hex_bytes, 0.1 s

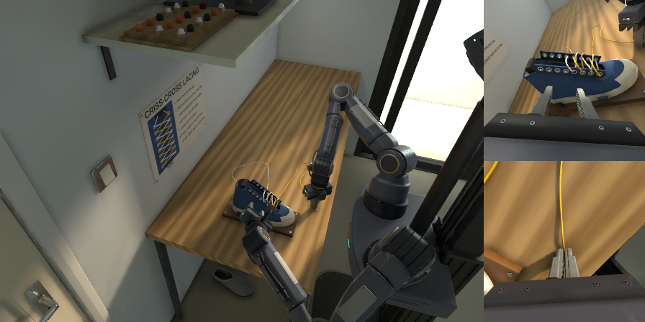R 316 1035 916, 0 100 0, 94 0 33, 3. L 57 911 783, 4 41 91, 77 56 -29, 42. Base. Camera 1047, 0 65 76, 100 0 0

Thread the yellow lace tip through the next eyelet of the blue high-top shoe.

8037FC7B47F28017FEFFF8008008008008008009F0800800800
